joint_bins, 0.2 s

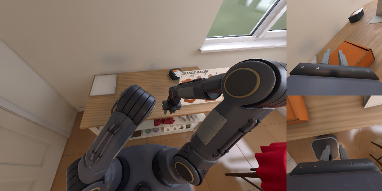R joints -28 20 -31 124 -15 39 14, 359 -223 124, 1 1 -100, -7 -100 -1, 30. L joints -62 66 -37 129 16 -67 -28, 495 -20 152, 93 -31 -21, -36 -64 -68, 26. Torso joints 470. Base. Head -6 51. Camera 47 -11 729, 63 -7 -78, -11 -99 0

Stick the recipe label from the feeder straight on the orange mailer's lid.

128 128 127 129 128 128 127 70 132 144 112 112 99 112 113 61 128 128 128 128 128 128
